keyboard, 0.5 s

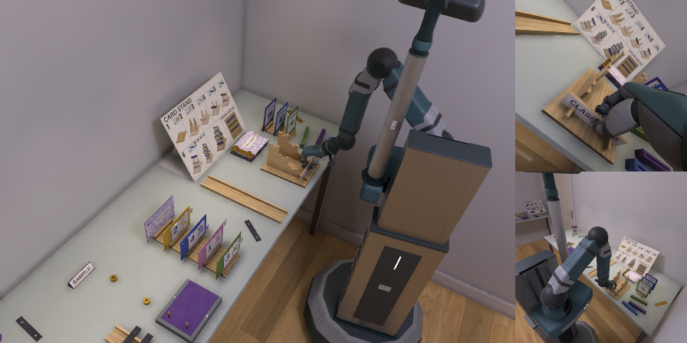R 296 1240 1338, -4 100 6, -87 -6 49, 1, tips 17 38 124, 23 53 125, 5 54 125. Base. Camera 1279, 5 69 72, 100 -7 0

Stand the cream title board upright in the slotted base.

> z8 thumb -3 -22 7 index 3 17 6 middle 0 10 3
